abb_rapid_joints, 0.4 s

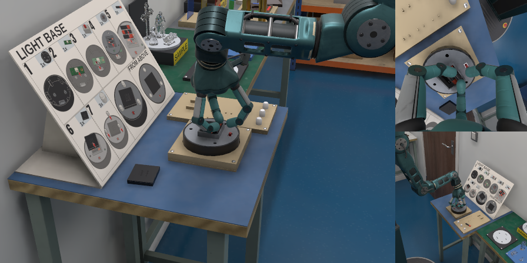R joints 9 12 81 -35 -87 -115, 424 -115 877, -16 5 -99, -21 97 9, 20, tips 0 -18 136, 16 9 136, -16 9 135. Torso joints 821. Base. Camera 485 823 1424, -1 -86 -51, -100 1 0
MoveAbsJ [9.1,12.4,81.1,-35.3,-86.9,-114.8], vmax, fine, tool0;
g_MoveTo 19.9;
Set_thumb [0.0,-18.4,136.2];
Set_index [15.7,9.1,136.4];
Set_middle [-15.7,9.1,135.4];
Set_torso [821.2];
Set_base [0.0,0.0,0.0];

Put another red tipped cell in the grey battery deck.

MoveAbsJ [9.2,13.4,75.3,-35.5,-83.5,-112.2], vmax, fine, tool0;
g_MoveTo 21.1;
Set_thumb [0.0,-18.1,136.7];
Set_index [15.2,8.9,136.3];
Set_middle [-16.4,9.6,136.7];
Set_base [-0.1,0.0,0.0];
